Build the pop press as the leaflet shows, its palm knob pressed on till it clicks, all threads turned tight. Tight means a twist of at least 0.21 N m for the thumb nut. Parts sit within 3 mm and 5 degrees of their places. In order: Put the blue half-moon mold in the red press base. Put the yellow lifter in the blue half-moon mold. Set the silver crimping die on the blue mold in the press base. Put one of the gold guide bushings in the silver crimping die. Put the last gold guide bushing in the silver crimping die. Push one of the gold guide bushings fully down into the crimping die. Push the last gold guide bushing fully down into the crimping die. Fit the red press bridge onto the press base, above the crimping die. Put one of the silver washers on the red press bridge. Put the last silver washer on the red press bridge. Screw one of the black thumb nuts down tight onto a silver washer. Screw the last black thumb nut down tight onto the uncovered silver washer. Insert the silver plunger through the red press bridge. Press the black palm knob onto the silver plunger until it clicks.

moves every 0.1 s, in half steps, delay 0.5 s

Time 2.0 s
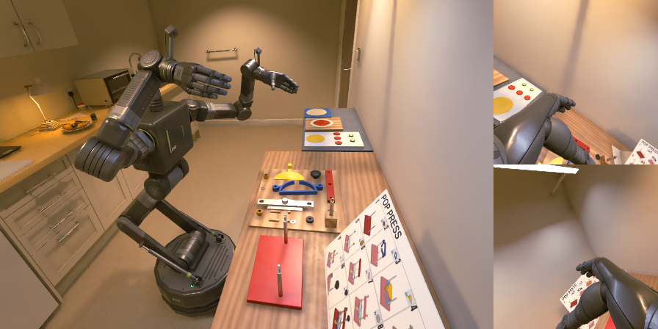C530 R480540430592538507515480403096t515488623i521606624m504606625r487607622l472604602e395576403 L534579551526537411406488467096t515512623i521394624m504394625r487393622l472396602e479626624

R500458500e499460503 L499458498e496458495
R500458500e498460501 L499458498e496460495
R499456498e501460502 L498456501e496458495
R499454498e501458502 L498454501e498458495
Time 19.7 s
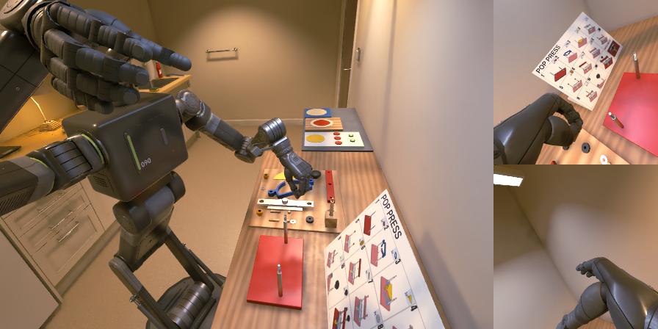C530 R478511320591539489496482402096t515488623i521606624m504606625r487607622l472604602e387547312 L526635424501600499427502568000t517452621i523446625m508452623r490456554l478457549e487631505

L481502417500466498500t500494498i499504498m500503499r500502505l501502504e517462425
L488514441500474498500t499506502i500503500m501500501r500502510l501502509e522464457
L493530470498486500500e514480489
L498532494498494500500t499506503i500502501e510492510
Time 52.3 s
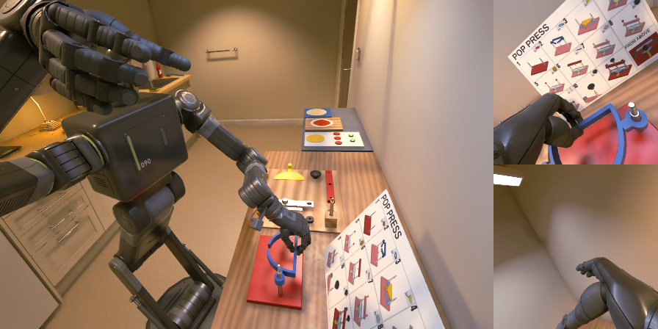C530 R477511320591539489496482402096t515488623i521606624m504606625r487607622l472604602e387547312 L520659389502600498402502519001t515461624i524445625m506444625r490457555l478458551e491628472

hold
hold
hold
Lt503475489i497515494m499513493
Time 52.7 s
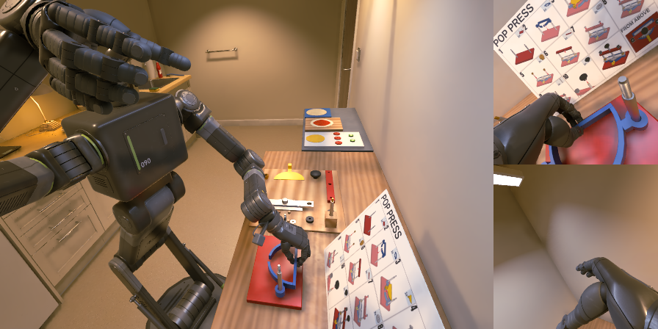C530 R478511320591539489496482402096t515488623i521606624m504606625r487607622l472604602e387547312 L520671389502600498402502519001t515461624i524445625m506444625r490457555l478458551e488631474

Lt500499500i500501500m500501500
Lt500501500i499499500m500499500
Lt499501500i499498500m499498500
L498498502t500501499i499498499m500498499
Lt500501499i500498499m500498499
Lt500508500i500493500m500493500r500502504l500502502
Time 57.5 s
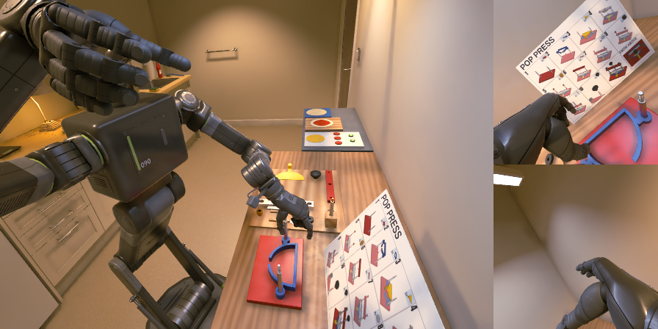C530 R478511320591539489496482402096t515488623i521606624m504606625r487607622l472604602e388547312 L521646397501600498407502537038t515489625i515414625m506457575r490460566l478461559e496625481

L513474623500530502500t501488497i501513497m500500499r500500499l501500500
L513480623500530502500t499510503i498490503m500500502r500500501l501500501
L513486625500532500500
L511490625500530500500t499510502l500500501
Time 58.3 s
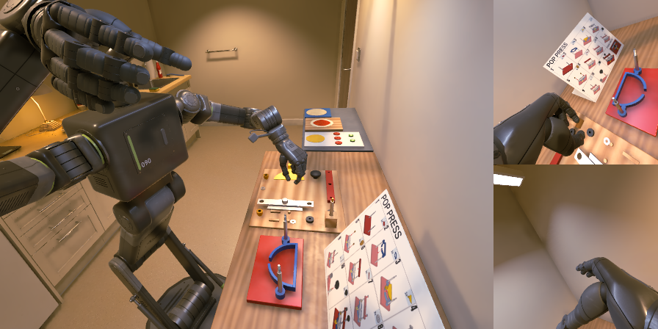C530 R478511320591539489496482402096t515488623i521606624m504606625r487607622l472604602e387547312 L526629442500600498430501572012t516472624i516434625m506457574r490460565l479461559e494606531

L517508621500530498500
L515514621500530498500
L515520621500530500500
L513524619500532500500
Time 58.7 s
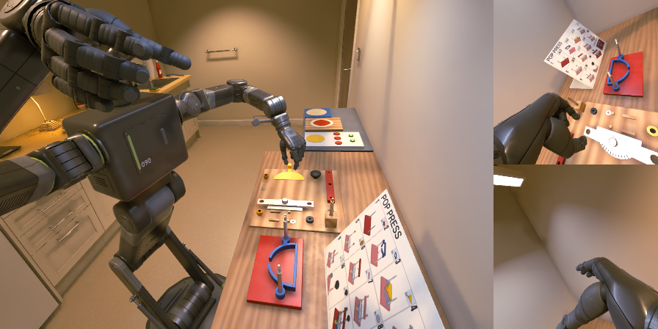C530 R477511320591539489496481402096t515488623i521606624m504606625r487607622l472604602e387547312 L528629467499600499447500585022t515479625i515428626m506457575r490460566l479461560e480579554

L511528617500534500500
L512534615500532500500
L512540611502532500500
L512550609502532500500
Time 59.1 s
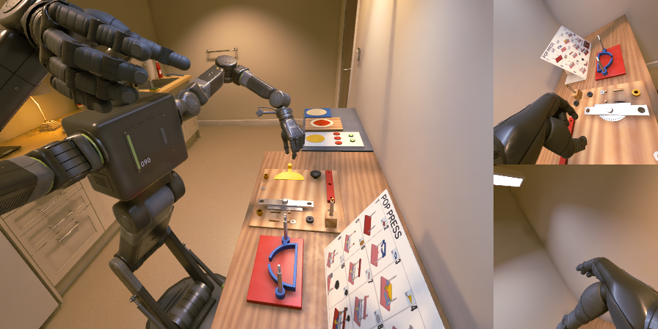C530 R477511320591539489496481402096t515488623i521606624m504606625r487607622l472604602e387547312 L531632491500600499465500594022t515479624i515428626m506457575r490460566l479461560e470555558

L510558604502532500500
L510570594502532500500
L509582582502530500500
L506586556502526500500
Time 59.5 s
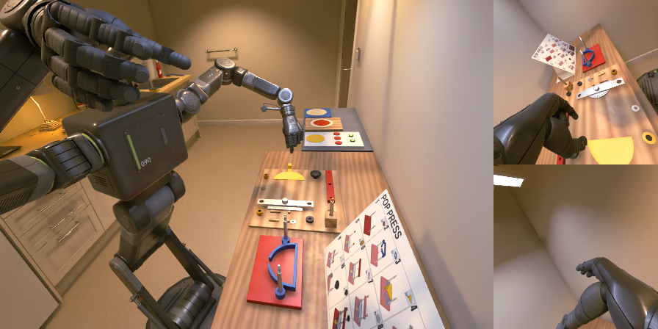C530 R477511321591539489496481402096t515488623i521606624m504606625r487607622l472604602e387547312 L534637511500600499483501599022t515479624i515428626m506457575r490460566l479461560e467557560

L503580532502520498500
L502556510502512498500
hold
hold
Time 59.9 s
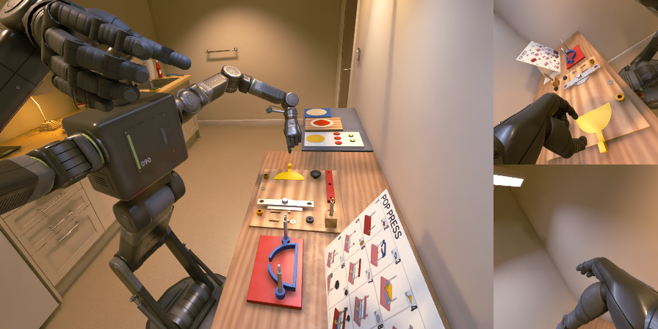C530 R477511320591539489496481402096t515488623i521606624m504606625r487607622l472604602e387547312 L536648532500600499504501600022t515479624i515428626m506457575r490460566l479461560e473566559

hold
hold
L500498500
hold
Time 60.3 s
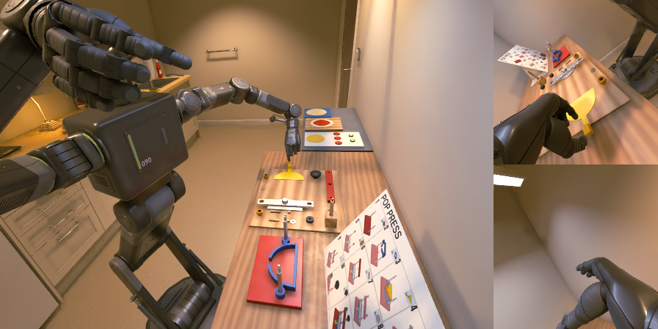C530 R478511320591539489496481402096t515488623i521606624m504606625r487607622l472604602e387547312 L537664540500600499519501598022t515479624i515428626m506457575r490460566l479461560e479579554

L500514496
L500538494502500500500
L500550492
L500544494
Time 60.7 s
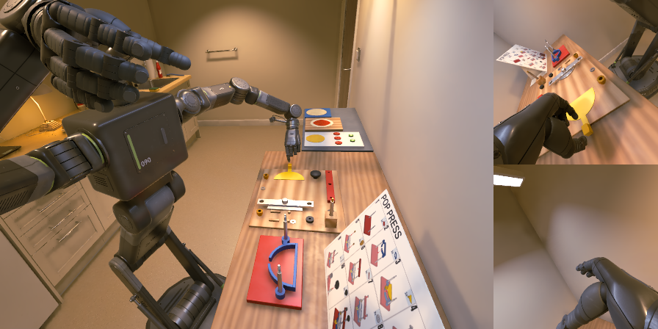C530 R477511320591539489496481402096t515488623i521606624m504606625r487607622l472604602e387547312 L537664540500600500519500598022t515479624i515428626m506457575r490460566l479461560e480579554

L500528498
hold
hold
L498496498
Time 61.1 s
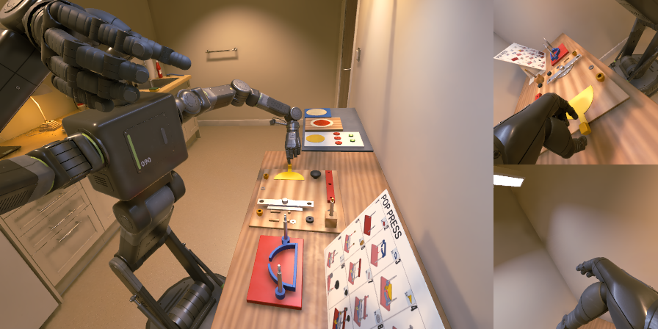C530 R477511320591539489496481402096t515488623i521606624m504606625r487607622l472604602e387547312 L537669540500600500519500598022t515479624i515428626m506457575r490460566l479461560e480581553

hold
Lt500495500i500505500
Lt500494500i500506500
Lt500494500i500507500
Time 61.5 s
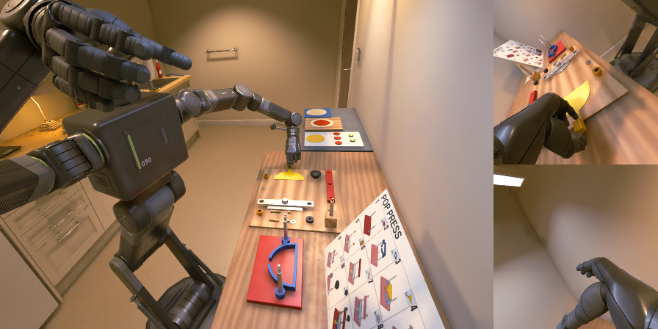C530 R478511320591539489496481402096t515488623i521606624m504606625r487607622l472604602e387547312 L537674540500600500519500598022t515479625i515428626m506457575r490460566l479461560e482586551

Lt500495500i500507500
Lt500495500i500507500
Lt500496500i500507500
Lt500497499i500505498
Lt501490497i502511496m500500498r500500498l500500498
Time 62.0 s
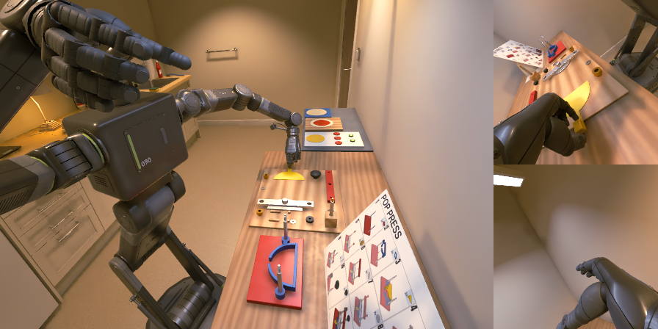C530 R478511320591539489496481402096t515488623i521606624m504606625r487607622l472604602e387547312 L537674540500600500519500598015t515474625i515432626m506457575r490460566l479461560e482586551

Lt502483495i503516494m500500497r500500497
Lt502482494i503517494m500500497l501500497
Lt502482494i503517494m500500497r500500497
Lm500500497r500500497l501499497
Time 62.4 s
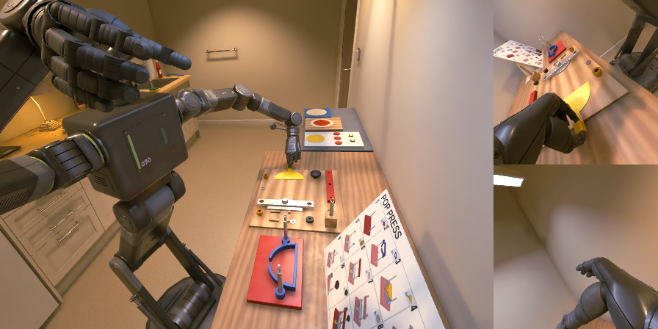C530 R478511320591539489496481402096t515488623i521606624m504606625r487607622l472604602e387547312 L537674540500600500519500598009t515471625i515438626m506457575r490460566l479461560e482586551

Li502518494m500500497
Lm500500497r500500497l500500498
Lm500500497l500500498
Lm500500497r500499497l500500498
L500496498
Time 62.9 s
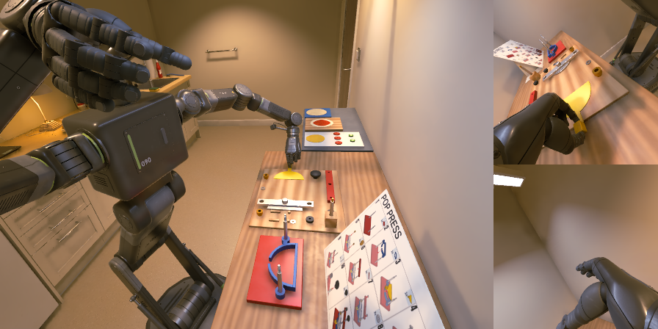C530 R478511320591539489496481402096t515488623i521606624m504606625r487607622l472604602e387547312 L537674540500600500519500598008t515470624i516439626m506456571r490460563l479461557e482586551

L500488498m500500497l500499498
L500478498r499499498
L498464500
L498454498m500499499r499499499l500499499
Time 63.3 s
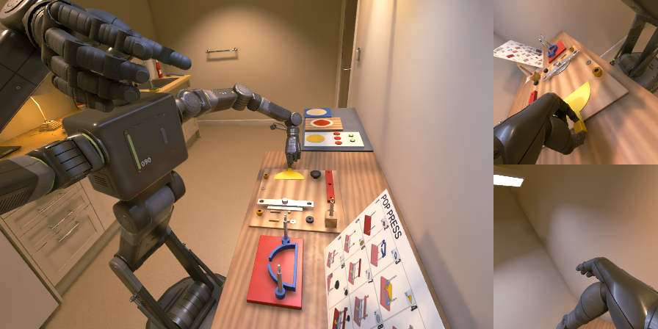C530 R478511320591539489496481402096t515488623i521606624m504606625r487607622l472604602e387547312 L537674540500600500519500598008t515470624i515439626m506456567r491460559l479460554e482586551

L498450500
L498456498
L498472498
hold
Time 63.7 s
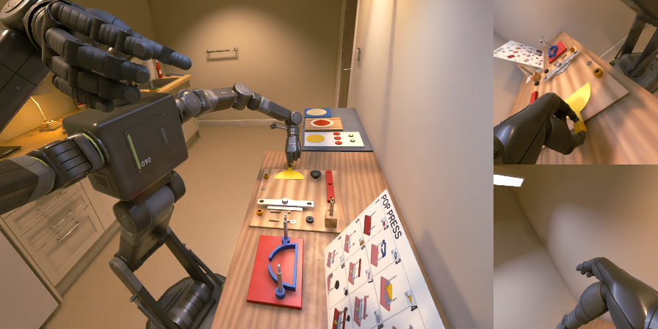C530 R478511320591539489496481402096t515488623i521606624m504606625r487607622l472604602e387547312 L537673540500600500519500598008t515470624i515439626m506456564r490459557l479459551e482585552

hold
hold
L500498498
hold
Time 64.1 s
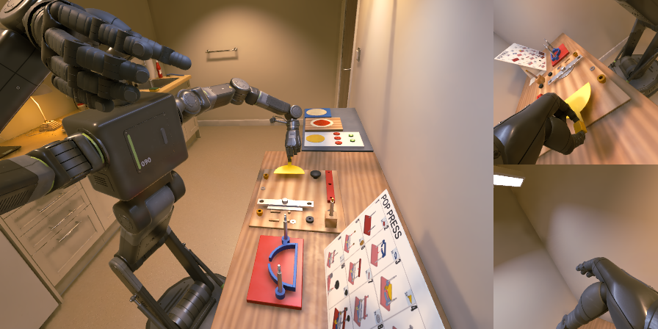C530 R477511320591539489496481402096t515488623i521606624m504606625r487607622l472604602e387547312 L537664540500600501519499598008t515470624i515438626m506455563r490458556l478458551e480579554

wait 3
Le502498500
hold
Re500500502 Le506492496
hold
hold
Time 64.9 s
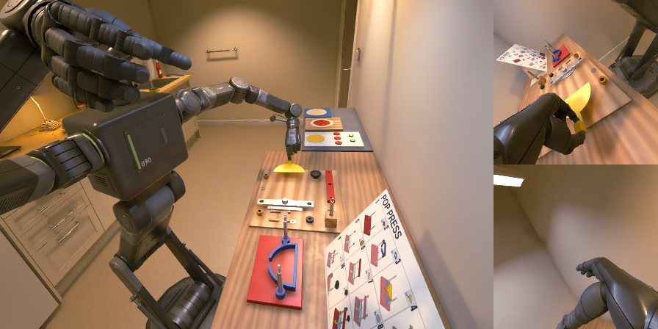C530 R478511320591539489496481402096t515488623i521606624m504606625r487607622l472604602e387547312 L537663540500600501519500598008t515470624i515438626m506455563r490458556l478458551e479578554

hold
Re500500502 Le506492496
hold
hold
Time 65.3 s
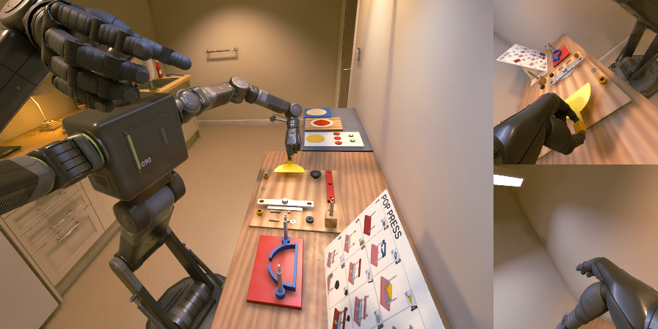C530 R478511320591539489496481402096t515488623i521606624m504606625r487607622l472604602e387547312 L537663540500600500519500598008t515470624i515438626m506455563r490458556l478458551e480578554

hold
Le504496498
L496488492500496500500
L495464480498490500500
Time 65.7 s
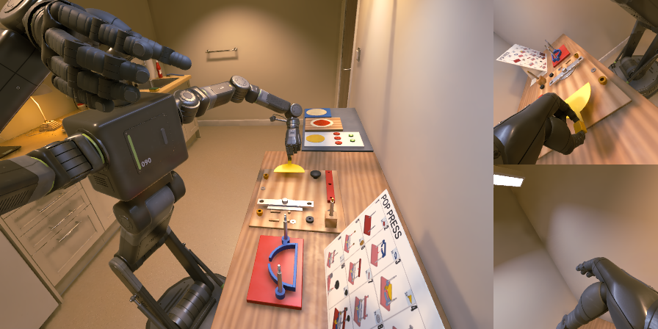C530 R478511320591539489496481402096t515488623i521606624m504606625r487607622l472604602e387547312 L537663540500600501519499598008t515470624i515438626m506455563r490458556l478458551e480577554

L486446459498482500500t501483495r500499500e447488534
Re504504500 L477436433498474500500e424498543
L468438409498468500500
L464440389496464500500
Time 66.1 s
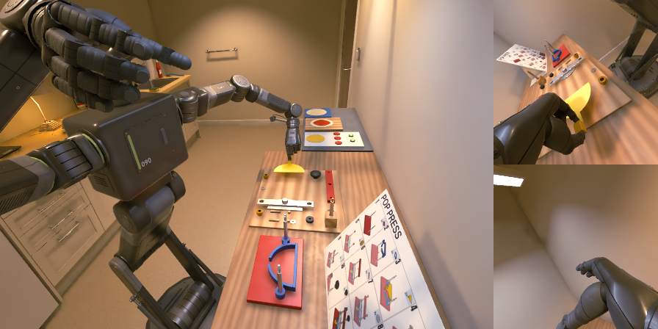C530 R478511320591539489496481402096t515488623i521606624m504606625r487607622l472604602e387547312 L537663540500600501519499598008t515470624i515438626m506455563r490458556l478458551e481576554

L461450378496462500500
L464460387496464500500
L465462383496464500500
L465466383496466500500
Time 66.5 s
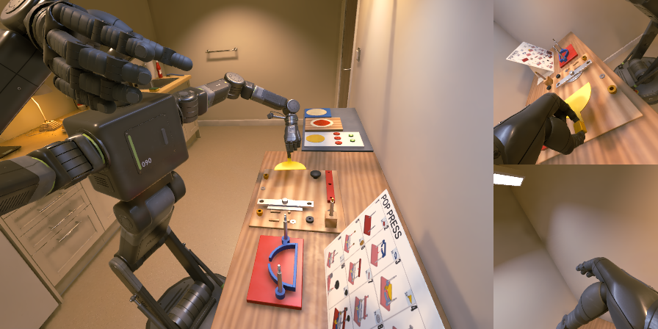C530 R478512320591539489496481402096t515488623i521606624m504606625r487607622l472604602e387547312 L535655533500600500509500600008t515470624i515438626m506455563r490457556l478458551e473574559

L463468382496466500500
L461472382496466500500
L462474384496466500500e528496491
L463476382496466500500e545502484
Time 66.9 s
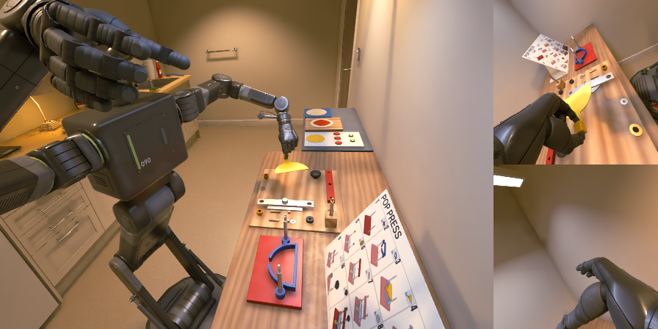C530 R477511320591539489496481402096t515488623i521606624m504606625r487607622l472604602e387547312 L529646515500600499487501599008t515470624i515438626m506455563r490457556l478458551e460574564

L464478385496466500500e561506476
L464480389498466500500e575508465
L464482387498466500500e596510448
L466482387498464498500e617512425
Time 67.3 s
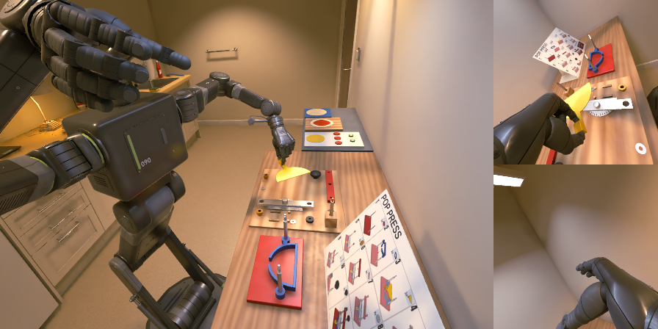C530 R477511320591539489496481402096t515488623i521606624m504606625r487607622l472604602e387547312 L521640489502600497462503593008t515470624i515438626m506455563r490457556l478458551e459571565

L467484383496464498500e630506397
L465484383496464496500e633512369
L463486380496464496500e630514341
L461490380496464498500e613520314
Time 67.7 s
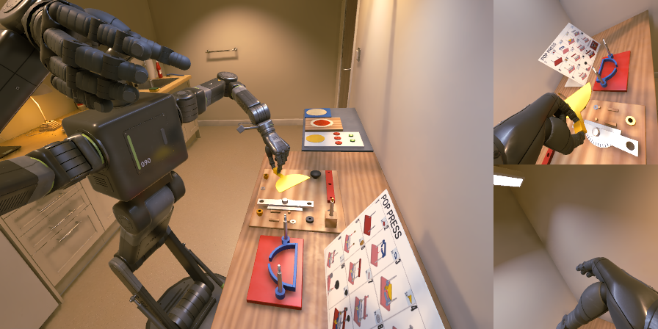C530 R477511320591539489496481402096t515488623i521606624m504606625r487607622l472604602e388547312 L514636467502600496443505582008t515470624i515438626m506455563r490457556l478458551e471572560

L465492381498464498500e592516301
L463494380498464498500
L461498380500466498500
L458504384500466498500e508526304
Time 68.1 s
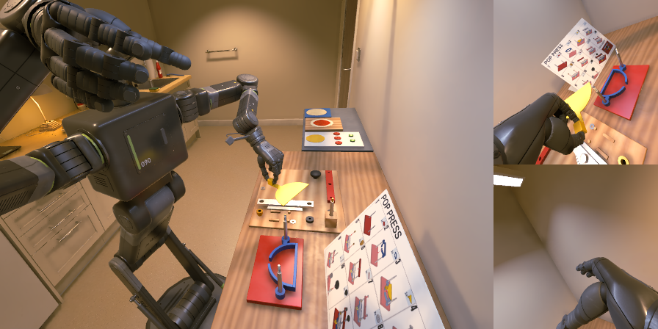C530 R477511320591539489496481402096t515488623i521606624m504606625r487607622l472604602e387547312 L507633444505600495426507567008t515470624i515438626m506455563r490457556l478458551e495574541

L458510390498468498500e489508319
L465522411498472496500e478488349
L476536437498478496500e478484393
L489552470e482506441
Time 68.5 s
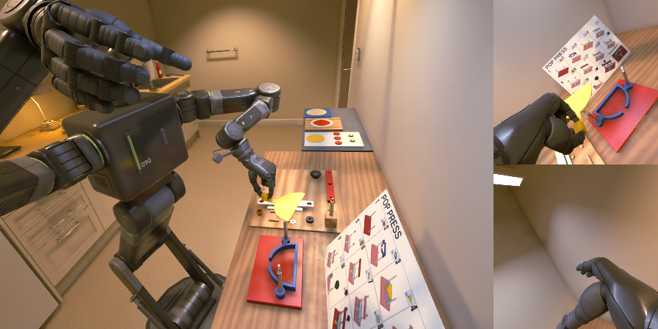C530 R478511320591539489496482402096t515488623i521606624m504606625r487607622l472604602e388547312 L500631421508600495412509547008t515470624i515438626m506455563r490457556l478458551e513578503

L496564494e489526478
L500568504e494536496
L500568504e492538496
L500568502500500500500e490540494
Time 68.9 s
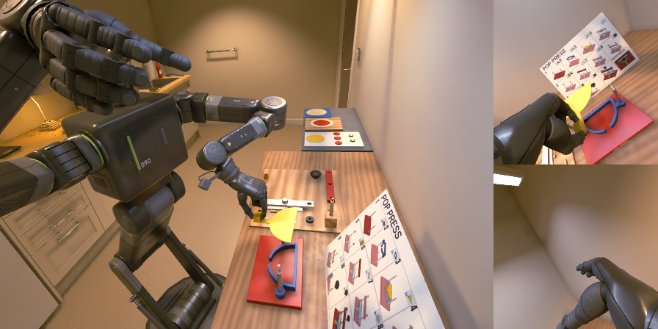C530 R478511319591539489496482402096t515488623i521606624m504606625r487607622l472604602e388547312 L493634399510599497404510526008t515470624i515438626m506455563r490457556l478458551e513580469

L498566502e490540496
L498560502e490534496
L498548504e492526498
L500526504
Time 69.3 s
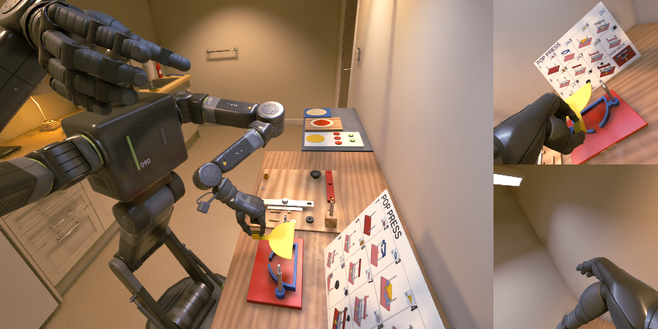C530 R478511320591539489496482402096t515488623i521606624m504606625r487607622l472604602e388547312 L491646395511599497403511521008t515470624i515438626m506455563r490457556l478458551e511583461

hold
hold
hold
L500510500500498502500
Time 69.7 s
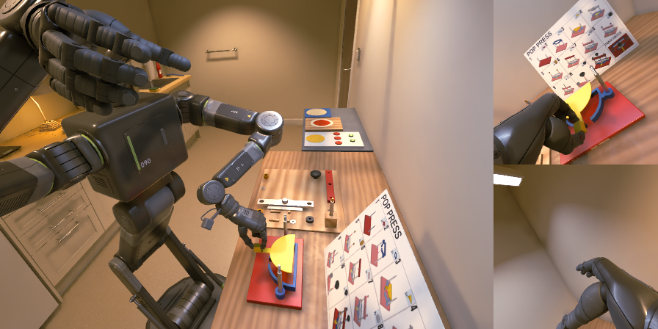C530 R477511319591539489496482402096t515488623i521606624m504606625r487607622l472604602e387547312 L491659395511599497403511521008t515470624i515438626m506455563r490457556l478458551e509591460

L502522498498496502500
L500528498
L500522500
L498518502500500504500
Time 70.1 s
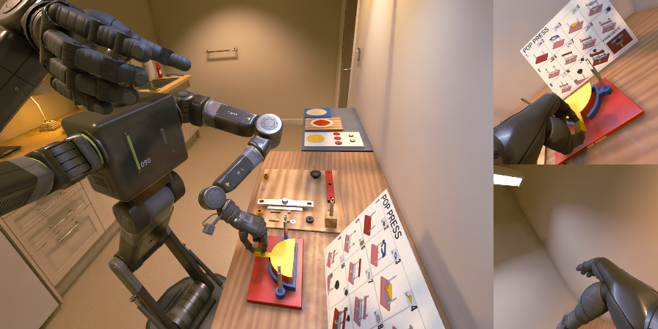C530 R478511320591539489496482402096t515488623i521606624m504606625r487607622l472604602e387547312 L491663395511599497403511521008t515470624i515438626m506455563r490457556l478458551e508592460

L498518504502500508500
L500518502502500510500
L504516502502500508500
L502510502
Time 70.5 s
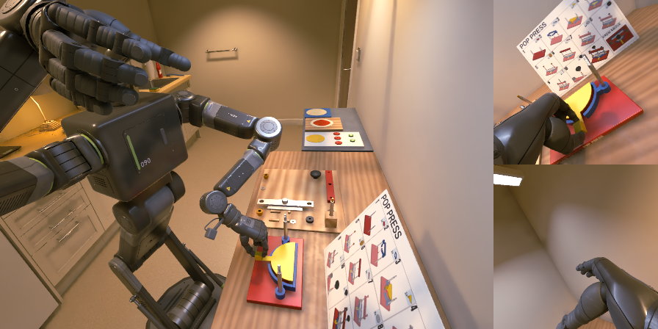C530 R478511320591539489496482402096t515488623i521606624m504606625r487607622l472604602e387547312 L492667394510599497402510519008t515470624i515438626m506455563r490457556l478458551e507595460

L500504502500500502500
hold
hold
hold
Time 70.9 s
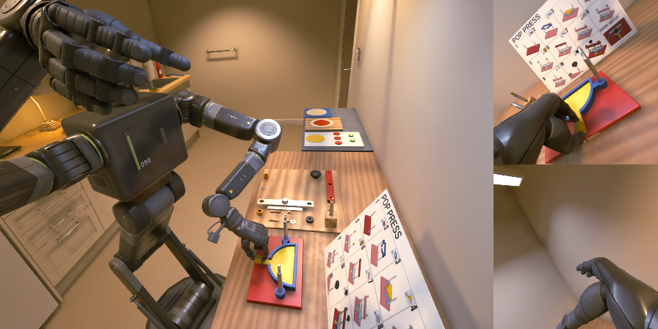C530 R477511320591539489496482402096t515488623i521606624m504606625r487607622l472604602e387547312 L491671394505600497402505519008t515470624i515438626m506455563r490457556l478458551e507597461

Lt501492498i502510497
Lt501500500i500501500
Lt500501500i500499500
Lt500501500i500498500
Lt500501500i500498500
Lt500502500i500498500
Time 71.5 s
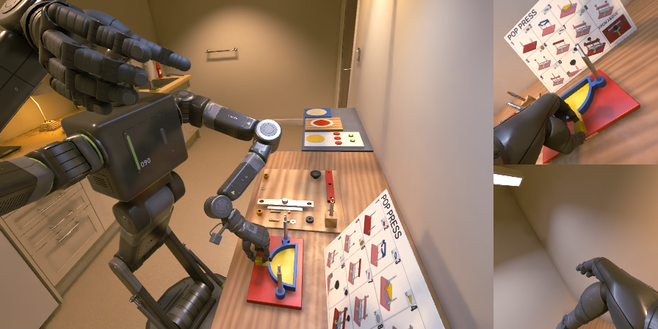C530 R477511320591539489496482402096t515488623i521606624m504606625r487607622l472604602e387547312 L492672394503600498402504519009t515470624i515438626m506455563r490457556l478458551e507598462

Lt500508500i499491499m500502503r500502503l500501503
Lt500508500m500502505r500503504
Lt500505500m500501507r500500505l501502506
Lm500500506r500500503l500501504
Lm500499506r500500502l500500503
Lm500500502r500500502l500500502
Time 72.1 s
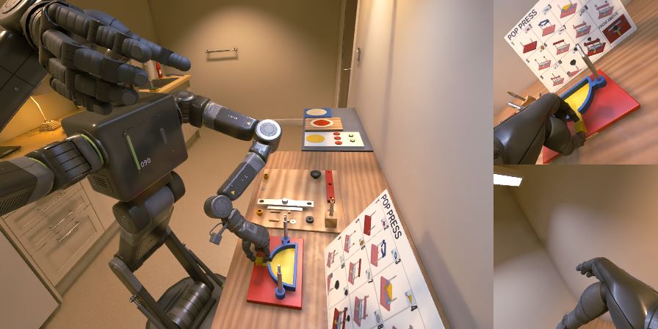C530 R477511320591539489496482402096t515488623i521606624m504606625r487607622l472604602e387547312 L492672394503600498402504519013t515473624i515435626m506455563r490457556l478458551e507598462

Li501500500m500500502r500500502
Lr500500502
L500492502r500500502l501500501
L500484502e504488496
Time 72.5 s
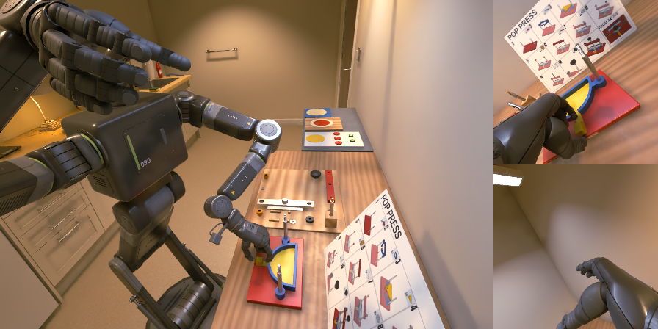C530 R477511320591539489496482402096t515488623i521606624m504606625r487607622l472604602e387547312 L492672394503600498402504519023t515480624i514427625m506457571r490459562l478460556e507598462

L500472504r500500502e506480498
L498458504r500501501l500501501e508476500
L500446504498504502500r500501501e512470510
L502444508494510502500e517466525
L507438516488518504500e524460551
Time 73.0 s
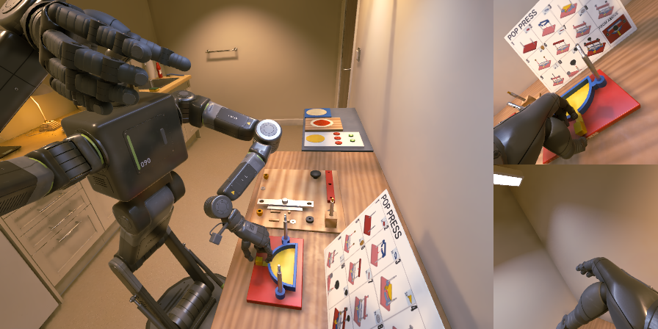C530 R477511320591539489496482402096t515488623i521606624m504606625r487607622l472604602e387547312 L492672394503600498402504519023t515480624i515427625m506457574r490459564l478460558e507598462

L511428530484524505500e529450579
L518424547480528509500e530444615
L526428563480530509500
L531444577480532511500
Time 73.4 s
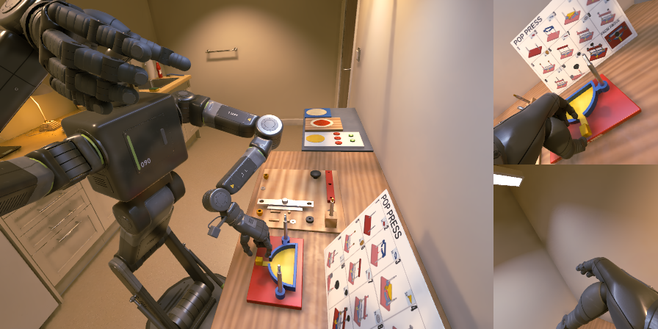C530 R477511320591539489496482402096t515488623i521606624m504606625r487607622l472604602e388547312 L491665394503600497402504520023t515480624i515427625m506457574r490460566l478461560e509593462

L537458587480532511500
L538472592479532513500e461464687
L540482596481532515500
L538490594483532515500
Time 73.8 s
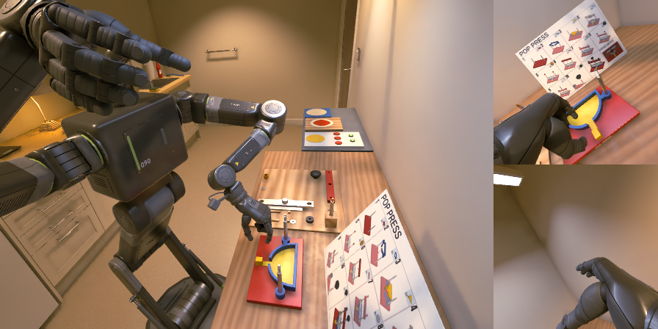C530 R478511319591539489496482402096t515488623i521606624m504606625r487607622l472604602e388547312 L494651399499599487406503534023t515480624i515427625m506457574r490460566l478461560e514584477

L539498590483530515500
L533504579485528515500
L529504565488522512500
L524504549490518510500
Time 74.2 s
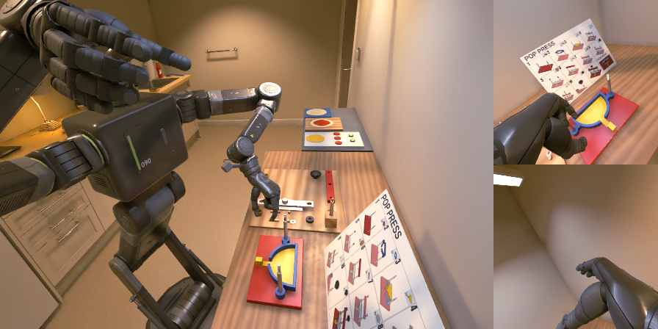C530 R478511320591539489496482402096t515488623i521606624m504606625r487607622l472604602e387547312 L500643414487596475415502553023t515480624i515427625m506457574r490460566l478461560e511576512

L520508543492516508500
Re502500500 L522510545494516508500e475514527
L522512549494518510500e473528525
L522514553494520512500e477532519
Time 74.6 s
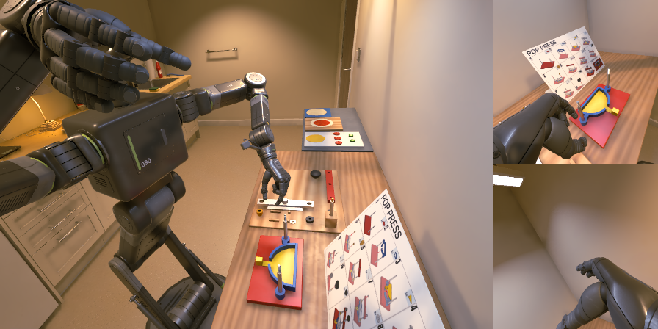C530 R477511320591539489496481402096t515488623i521606624m504606625r487607622l472604602e387547312 L507642432471591470428500569023t515480624i515427625m506457574r490460566l478461560e498571537

L522516555491522514500
L527526567489526516500
L533534573489530518500
L535544573489532520500
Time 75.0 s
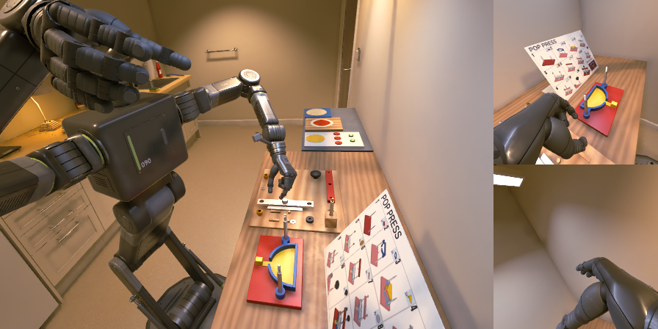C530 R478511320591539489496482402096t515488623i521606624m504606625r487607622l472604602e388547312 L512643441463587468436501577023t515480624i515427625m506457574r490460566l478461560e492570544

L532552563491530520500
L522558543493524516500
L511554522496516510500e523546463
L502534508e513532478
